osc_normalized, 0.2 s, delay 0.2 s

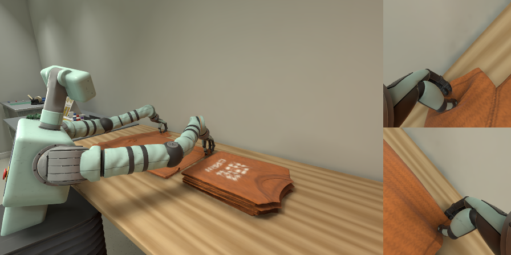R 776 -111 13, 0 -1 -100, 98 18 0, 14, tips 13 28 104, 17 54 105, 3 56 105. L 786 370 14, 0 0 -100, -98 -18 0, 19, tips 12 -24 105, 18 -55 106, 4 -55 105. Base. Camera 89 -864 437, 59 76 -27, 78 -62 -4

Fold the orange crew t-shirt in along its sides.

[-0.013, 0.000, 0.001, 0.000, 0.000, 0.000, 1.00, 0.004, 0.016, -0.006, -0.002, -0.013, -0.010, 0.000, -0.010, 0.001, -0.015, 0.003, 0.004, 0.000, 0.000, 0.000, 1.00, 0.018, -0.118, -0.093, -0.002, 0.089, -0.054, 0.000, 0.050, -0.025, 0.000, 0.000, 0.000]
